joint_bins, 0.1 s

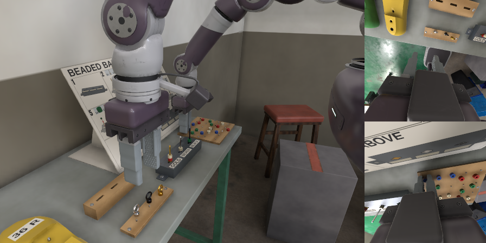R joints -4 59 27 57 0 37 4, 551 -155 24, 0 0 -100, 0 -100 0, 11. L joints 13 20 31 100 0 28 -13, 416 269 159, 1 0 -100, 0 -100 0, 40. Torso joints 759. Base. Camera 206 540 389, 42 -82 -40, -89 -46 1

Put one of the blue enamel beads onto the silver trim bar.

128 124 128 131 128 130 128 1 128 128 128 128 128 128 128 108 128 128 128 128
